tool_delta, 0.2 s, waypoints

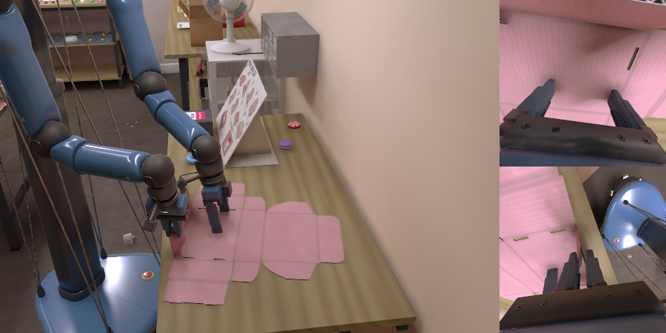R -204 742 971, 4 96 27, -99 1 11, 16. L -91 793 1093, 14 99 -2, 15 0 99, 93. Base. Camera 1569, 0 50 87, 100 1 0

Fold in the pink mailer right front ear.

R487499505500500500499 L500501505500500500501 B500500500
